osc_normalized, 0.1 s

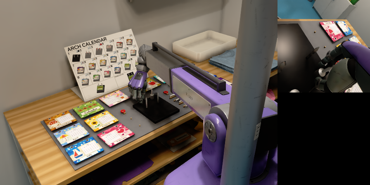R 696 -175 49, 0 0 -100, -38 93 0, 21, tips 15 30 122, 24 66 123, 7 66 122, -8 31 78, -18 32 70. Base. Camera -244 536 785, 69 -51 -51, -63 -78 -6

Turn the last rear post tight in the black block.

[0.000, 0.000, 0.000, 0.000, 0.000, 0.000, 0.66, 0.000, 0.021, 0.000, 0.000, -0.020, 0.000, 0.000, -0.024, 0.000, 0.000, 0.000, 0.000, 0.000, 0.000, 0.000, 0.000, 0.000, 0.000]
